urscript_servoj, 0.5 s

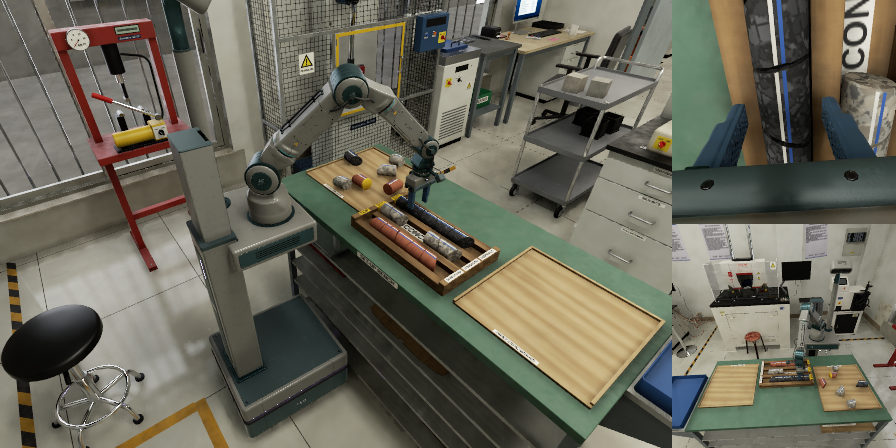R joints 36 39 17 99 -16 44 -106, 545 -215 82, 0 0 -100, -100 -7 0, 60. Torso joints 558. Base. Camera -337 -1059 886, 42 68 -60, 84 -54 -1
servoj([0.6310, 0.6792, 0.2941, 1.7313, -0.2709, 0.7670, -1.8484])
rq_move(116)
set_torso([0.558])
set_base([0.000, 0.000, 0.0000])

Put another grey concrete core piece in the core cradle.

servoj([0.4997, 0.6753, 0.3582, 1.7036, -0.3101, 0.8135, -1.8579])
rq_move(95)
set_base([0.000, 0.000, 0.0002])
